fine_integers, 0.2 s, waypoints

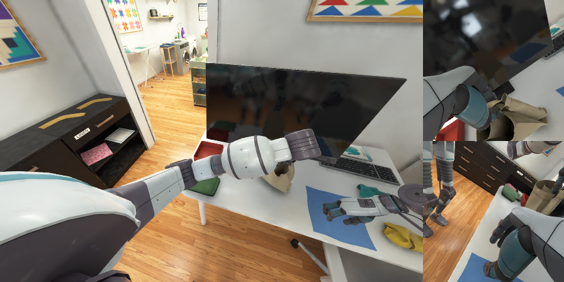R 532 -368 419, 0 0 -100, -11 99 0, 43, tips 21 26 153, 30 90 155, 6 90 154. L 629 -89 563, 6 1 -100, -99 -11 -6, 0, tips 24 -53 151, 30 -74 155, 6 -70 153. Base. Head 25 43. Camera 101 35 1080, 66 31 -68, 43 -90 0
53248,-36751,41911,1680,-31364,-13,4326,2132,2614,15290,2996,8970,15483,569,8989,15434,62887,-8897,56271,-22999,20690,-602,0,2399,-5318,15072,3014,-7351,15466,594,-6960,15322,0,0,0,4417,7470

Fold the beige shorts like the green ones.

53223,-36754,41924,1812,-31377,19,4313,2150,2620,15296,2992,8972,15480,573,8994,15429,63128,-5885,61263,-23130,20636,-566,0,2555,-7836,13839,2938,-5233,14573,688,-6152,14893,-7,12,0,4417,7469
